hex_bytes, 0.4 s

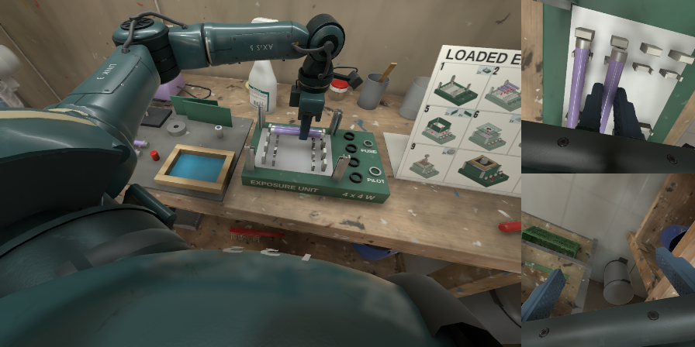R 450 263 -81, 1 100 0, -42 0 91, 110. L 109 337 418, 0 100 0, -17 0 -99, 14. Base. Head 36 50. Camera 426, 0 77 64, 100 0 0

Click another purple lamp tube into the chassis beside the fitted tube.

8008008008008008000007FB8018E4800800800FEF800800800800800
